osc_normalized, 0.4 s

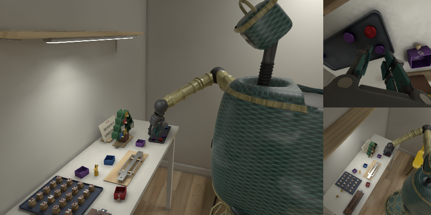R 640 -365 51, 27 -16 -95, 52 85 0, 34. Base. Camera 106 847 722, 35 -87 -34, -92 -38 3

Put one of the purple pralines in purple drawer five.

[0.023, 0.000, -0.076, 0.000, 0.000, 0.000, 0.39, 0.000, 0.000, 0.000]
